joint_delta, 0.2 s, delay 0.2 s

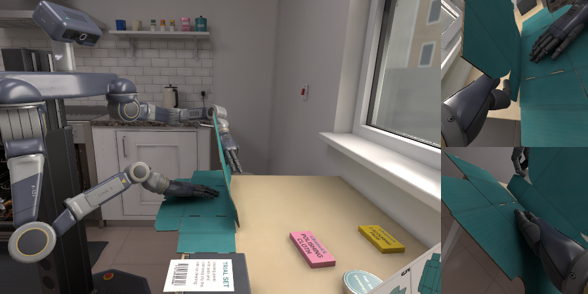R joints 32 30 -87 107 7 -56 29, 437 72 777, 25 19 -95, 73 60 32, 30, tips 56 104 74, 27 143 97, 4 154 102, -18 145 98, -40 123 85. L joints 70 77 -81 94 94 -65 -27, 499 271 871, 1 -1 -100, -70 72 -2, 54, tips 21 -80 86, 27 -144 97, 5 -154 102, -10 -37 58, -21 -38 55. Torso joints 476. Base. Camera 797 -693 1231, -30 92 -26, 95 32 1

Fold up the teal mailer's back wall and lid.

R473518516480537466499485t499500501i499496504m501473522r501498503l500500500 L567446471466481549442501t499502502i500500500m500501500r500500500l501500500 T498 B500500500
